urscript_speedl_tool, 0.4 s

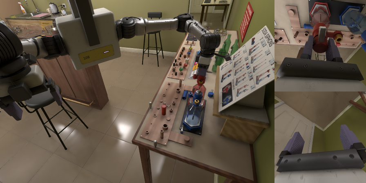R -301 266 287, 0 100 0, 90 0 44, 94. L 319 489 707, -1 100 1, -50 0 -87, 34. Base. Camera 751, -7 65 76, 99 10 0

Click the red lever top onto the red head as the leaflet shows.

speedl(in_tool([0.000, 0.000, 0.000, 0.00, 0.00, 0.00]), a=5) # right
rq_move(0) # right
speedl(in_tool([0.000, 0.000, 0.036, 0.00, 0.00, 0.00]), a=5) # left
rq_move(190) # left
set_base([0.000, 0.000, 0.000])
